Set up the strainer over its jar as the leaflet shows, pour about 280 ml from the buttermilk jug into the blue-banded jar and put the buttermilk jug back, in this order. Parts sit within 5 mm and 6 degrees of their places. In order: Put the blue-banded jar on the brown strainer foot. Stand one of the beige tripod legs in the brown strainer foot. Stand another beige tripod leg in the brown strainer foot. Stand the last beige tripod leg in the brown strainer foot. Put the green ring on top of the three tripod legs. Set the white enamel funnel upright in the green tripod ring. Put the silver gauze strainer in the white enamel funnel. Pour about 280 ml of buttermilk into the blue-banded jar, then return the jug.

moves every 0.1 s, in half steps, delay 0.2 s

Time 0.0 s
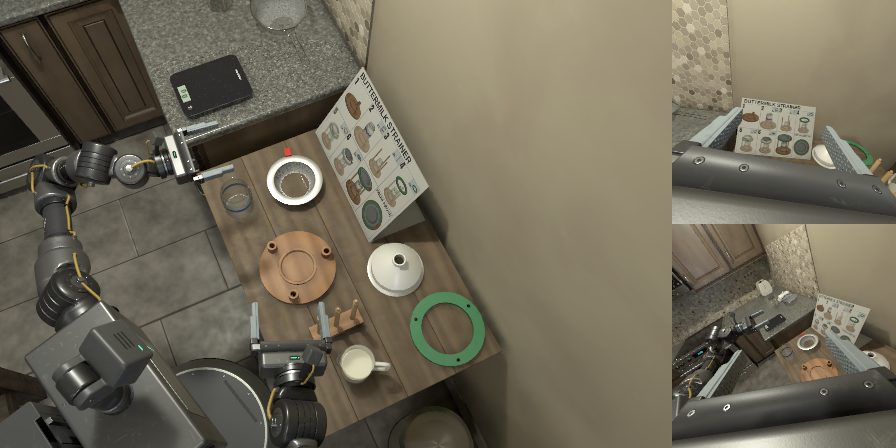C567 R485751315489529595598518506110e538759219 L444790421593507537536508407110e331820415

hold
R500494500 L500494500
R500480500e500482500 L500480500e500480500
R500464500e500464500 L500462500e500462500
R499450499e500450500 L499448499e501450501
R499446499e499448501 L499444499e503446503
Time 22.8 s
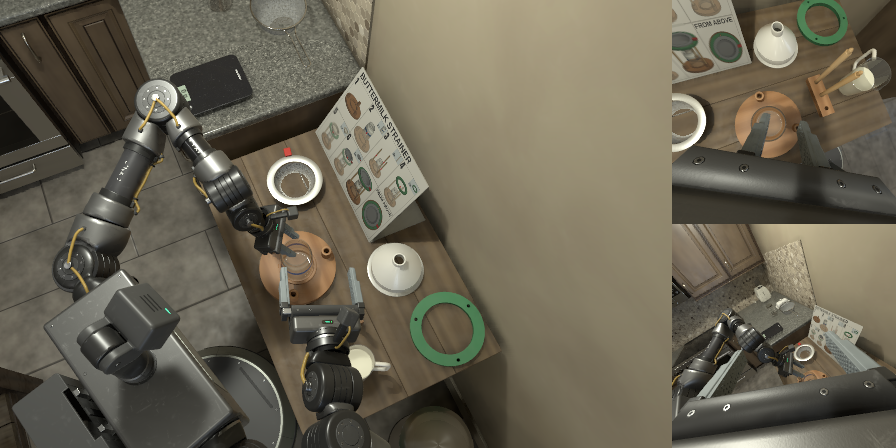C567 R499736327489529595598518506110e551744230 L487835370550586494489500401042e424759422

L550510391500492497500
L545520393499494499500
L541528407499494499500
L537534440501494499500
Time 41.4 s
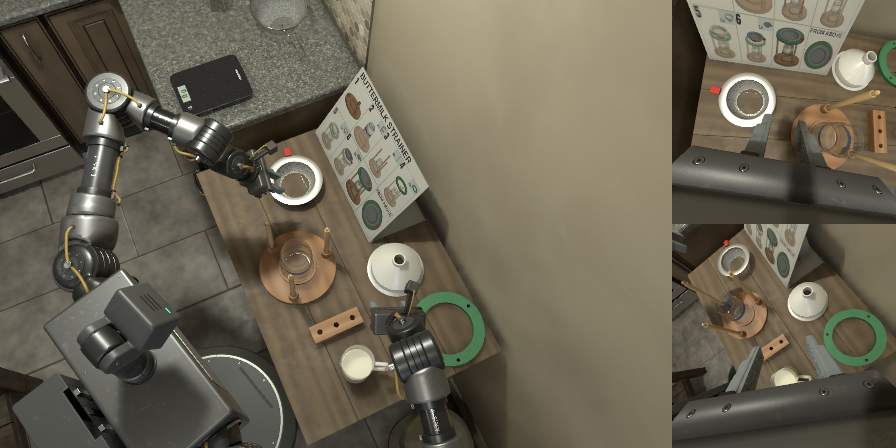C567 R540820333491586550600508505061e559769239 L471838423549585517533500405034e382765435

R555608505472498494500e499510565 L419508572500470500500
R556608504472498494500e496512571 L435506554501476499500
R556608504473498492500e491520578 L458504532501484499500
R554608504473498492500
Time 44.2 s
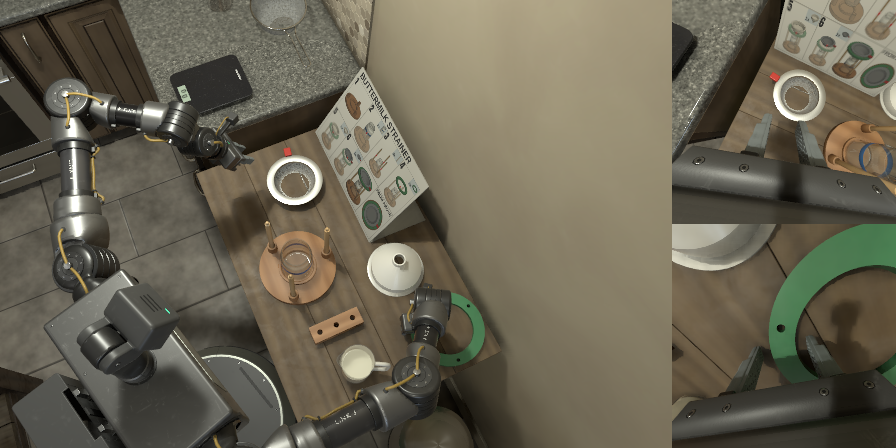C567 R568896335500600500600500508048e549798284 L449841444543585532559500419034e360770434

R500498500500500500466
hold
hold
hold
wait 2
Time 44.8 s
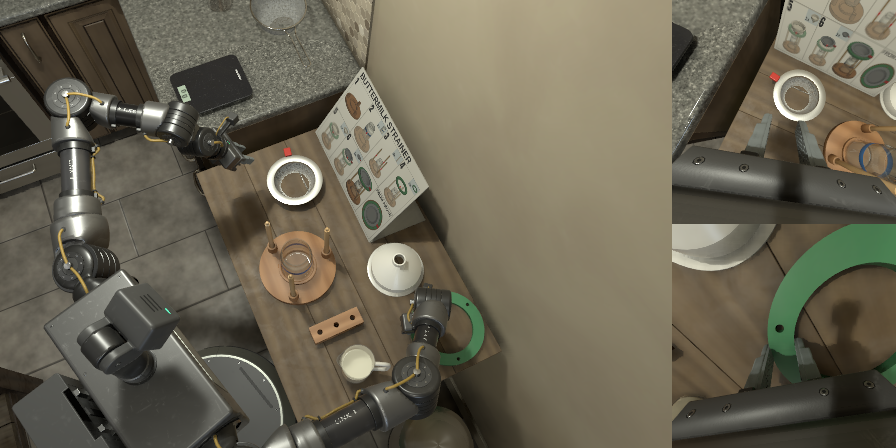C567 R568896335499600500600501508030e549798284 L449841444543585532559500419034e360770434

R500478500
R497456500500498500500
R489430500500486500500
R473418498500472500500
R459410501500462500500
R448414503499458499500
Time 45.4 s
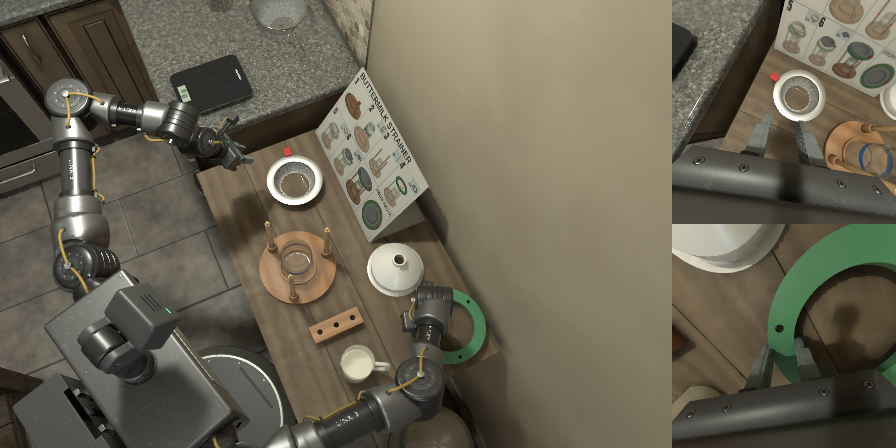C567 R567887335499600500599501514030e552789281 L449841444543585532559500419034e360770434

R442420509500458500500e500432497
R436422511500456500500e496420504
R436424511500458500500
R433426514500458500500
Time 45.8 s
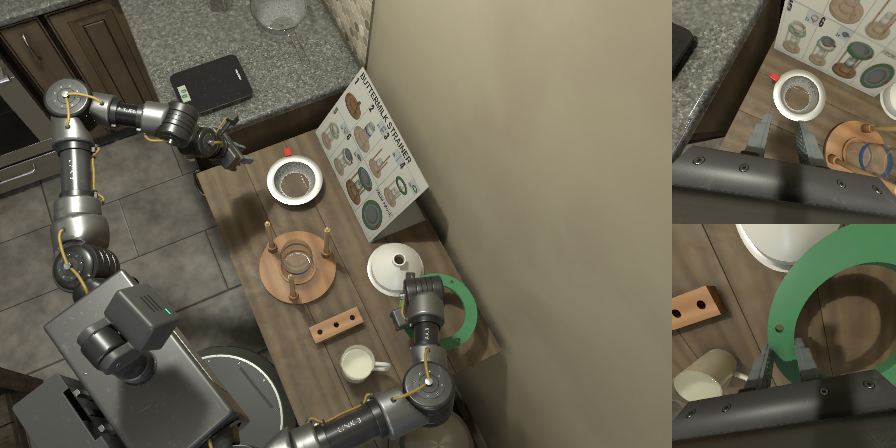C567 R556870336500600500591500541030e553776279 L449841444543585532559500419034e360770434

R433430514499458501500e483432517
R435432516500458500500e477428522
R432434518500458500500
R429438518500458500500
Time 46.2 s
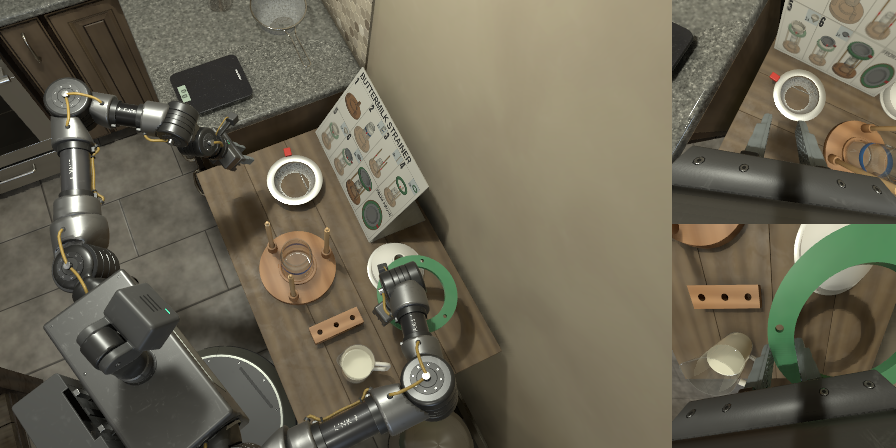C567 R543856338499600500575501566030e549762282 L449840444543585532559500419034e360770434

R429440521500458500500
R430444523500458500500
R427450525500458500500
R426454527500458500500
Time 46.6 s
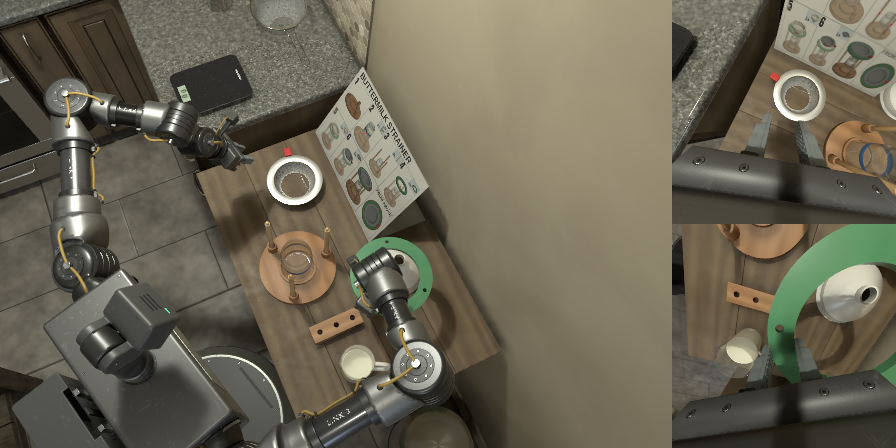C567 R529844342500600500553500585030e544752288 L449841444543585532559500419034e360770434

R423460527500458500500
R423464530500460500500
R422470531500460500500
R419476534501458501500
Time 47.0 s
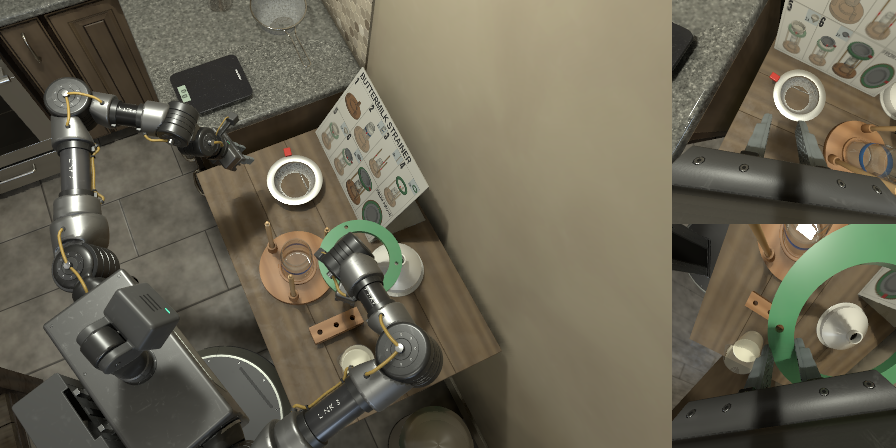C567 R514835347500600499526501597030e536746295 L449841444543585532559500419034e360770434

R419484534501458501500
R420494535501458501500
R427512534500462500500
R440528530501466499500
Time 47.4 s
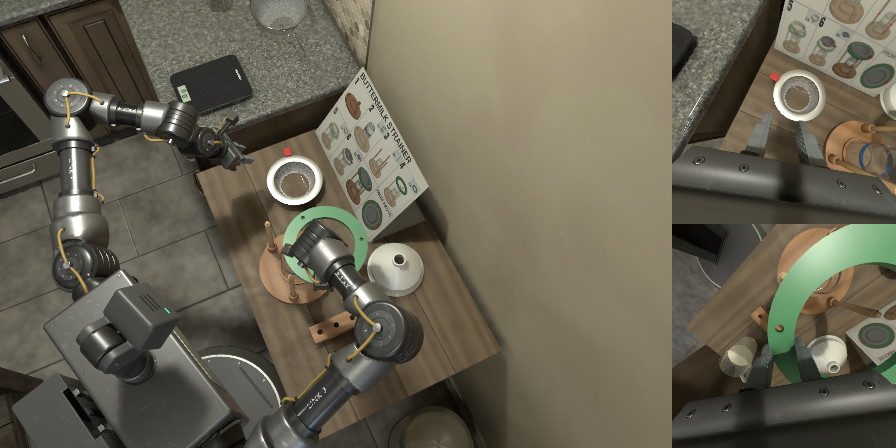C567 R498831354500600499497501600030e527743305 L449841444543585532559500419034e360770434

R466538519503476500500
R489538508501486501500
R500524500
R501510499
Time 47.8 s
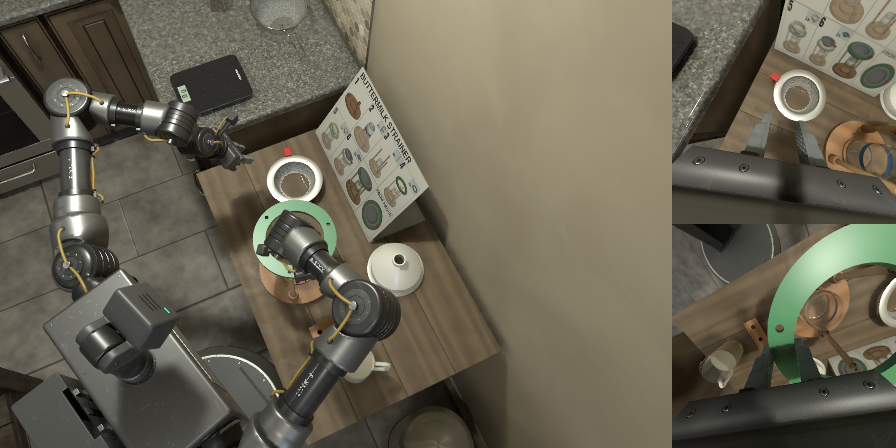C567 R488837359500600499476501597030e521746312 L448841444543585532559500419034e360770434

hold
hold
hold
R500500500
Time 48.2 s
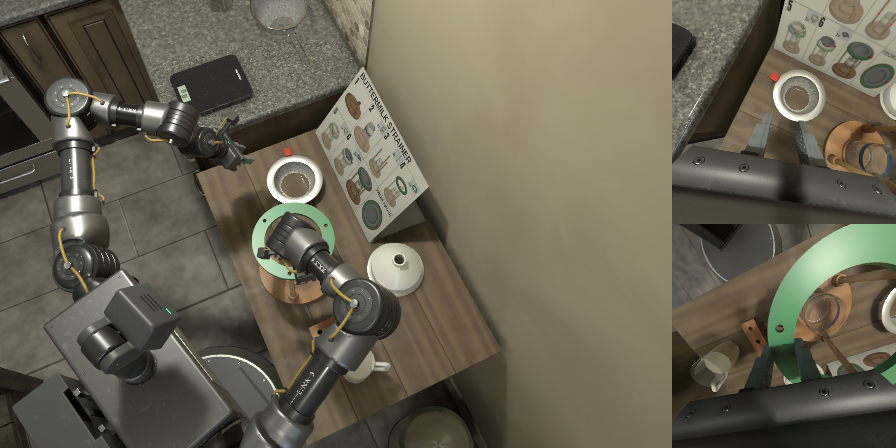C567 R488839359500600499475501597030e521747312 L449841444543585532559500419034e360770434

R501504501503502500500e499498499
R501508501
R499510501501502501500
R499510501
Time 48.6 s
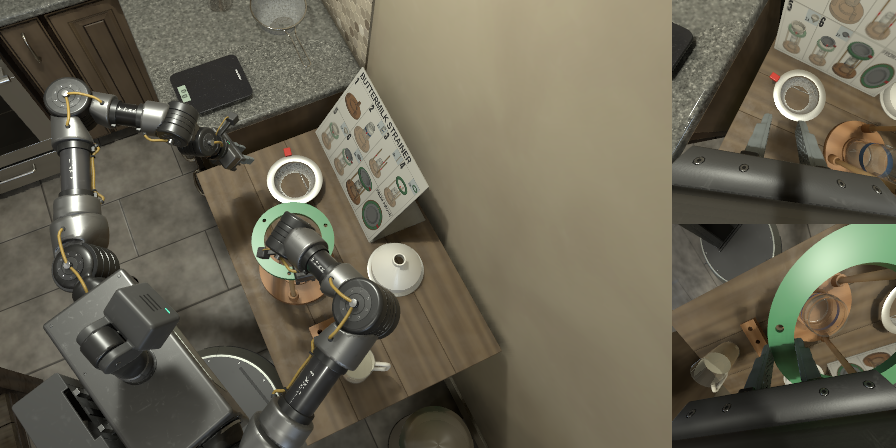C567 R488840359500600500476500597030e521747312 L449841444543585532559500419034e360770434

R500510500
R500510500
R500510500
R500510500
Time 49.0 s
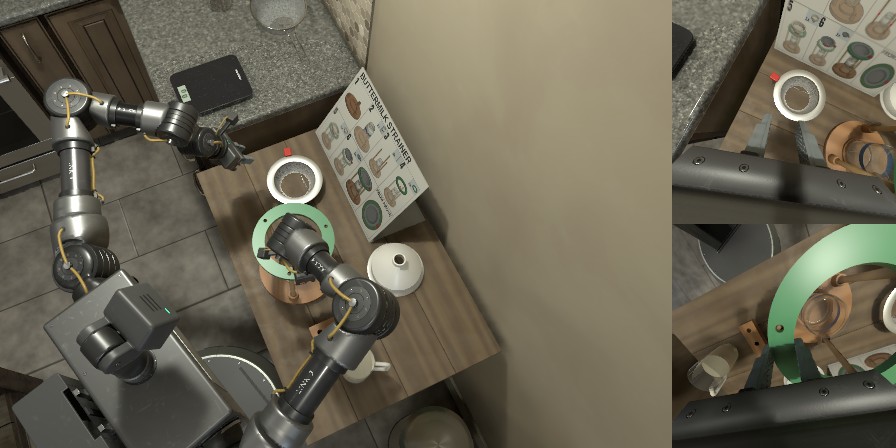C567 R488842359499600499476500597030e521749313 L449841444543585532559500419034e360770434

R500510500
R499506499
hold
hold
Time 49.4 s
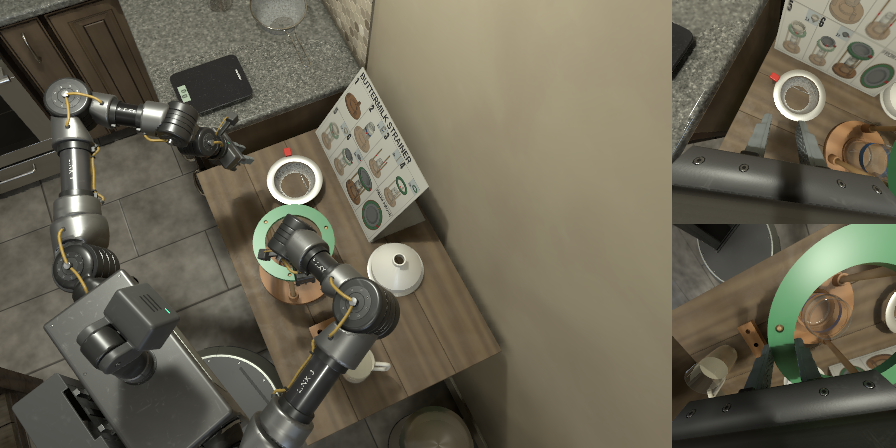C567 R488844360499600500476500597030e521750313 L449841444543585532559500419034e360770434

hold
R500502500500502500520
hold
R501502499500500500500
hold
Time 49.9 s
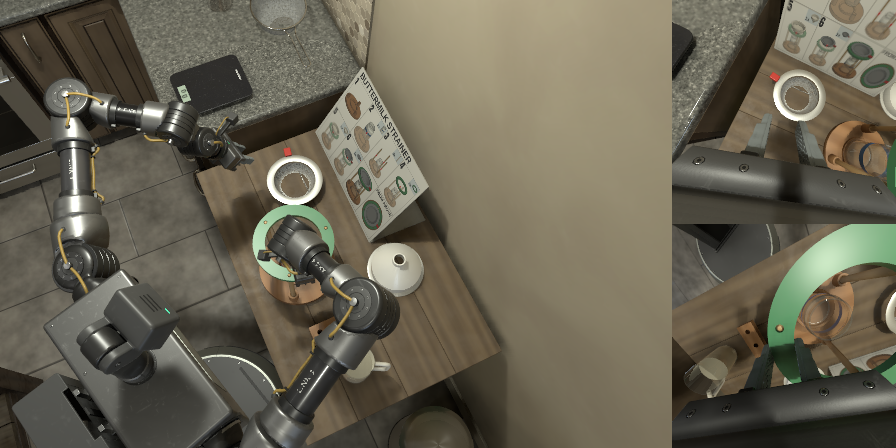C567 R488844359499600500477500597038e521751313 L449841444543585532559500419034e360770434

R500488500
R500468500
R501452501501504501500
R503448500503512503500
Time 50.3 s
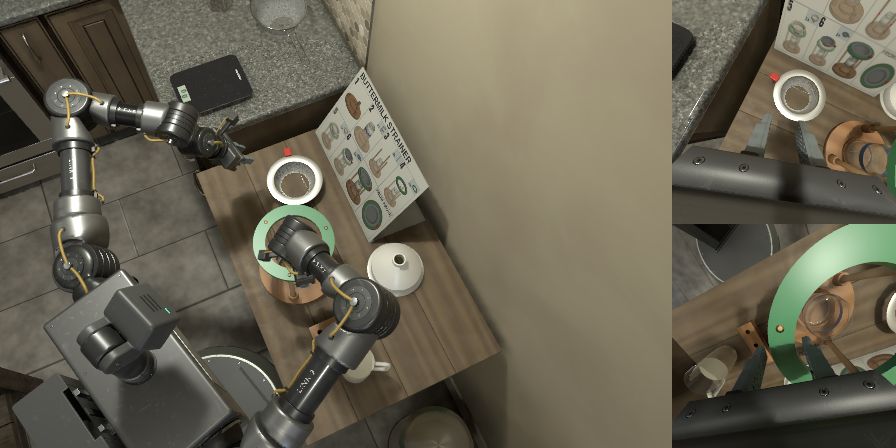C567 R488843359499600500477500597050e521749313 L449841444543585532559500419034e360770434

R514458500504520504505
R532472505505530509500
R547490508507536510504
R554504510507538510500
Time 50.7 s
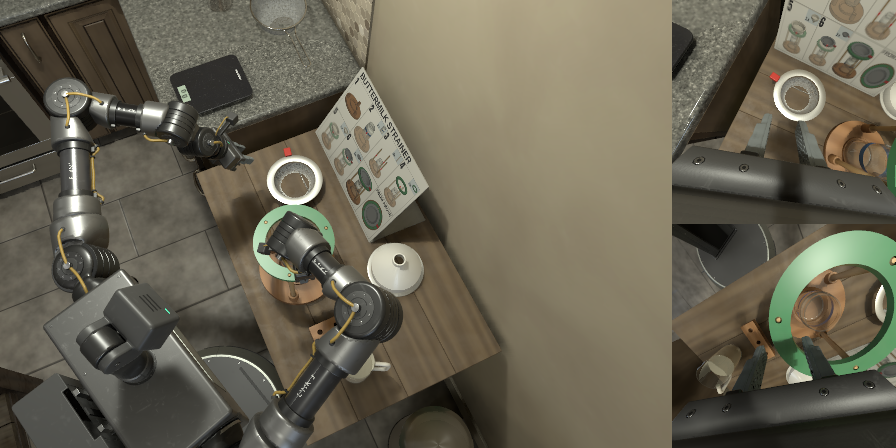C567 R490834360497600502486497599052e525745308 L448841444543585532559500419034e360770434

R552514508508538509500
R552518508508538509500
R551518510508540509505
R552520508508540509500
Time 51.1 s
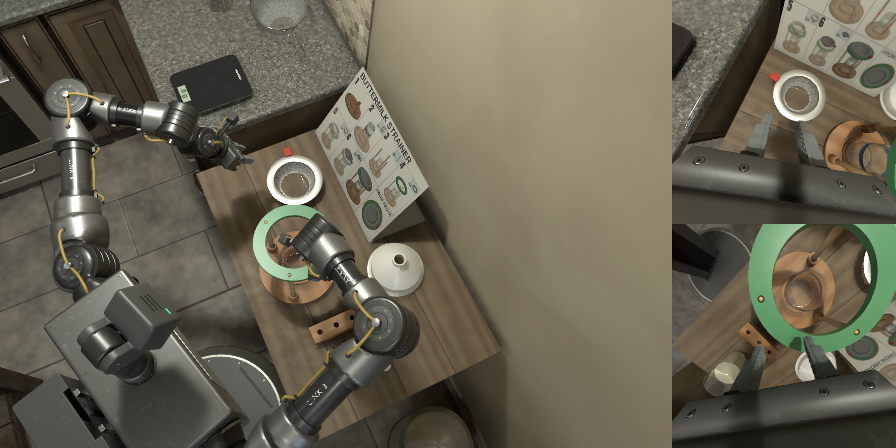C567 R500835362492599509513492599054e533750302 L449841444543585532559500419034e360770434

R552520508508538509508
R552520508510538510500
R551520510510538510503
R552522508508538509500
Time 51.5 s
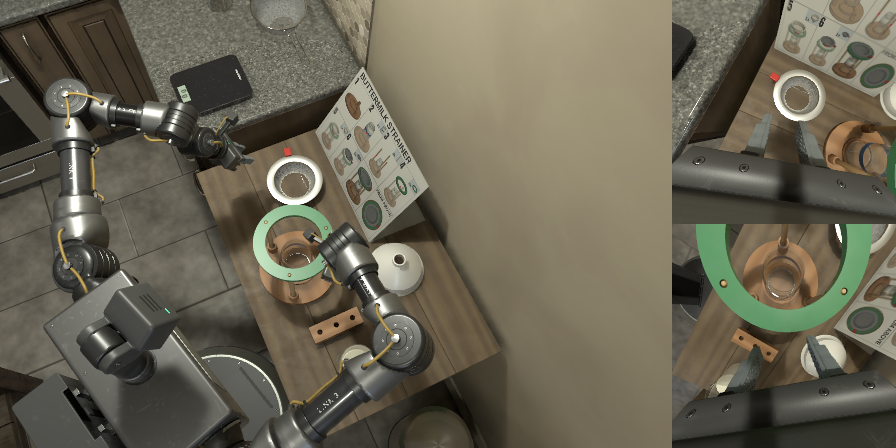C567 R510839363489598517539489591062e540756295 L449841444543585532559500419034e360770434

R552522508508538509503
R552520508508538509500
R552520508508538509500
R552520508508538509500
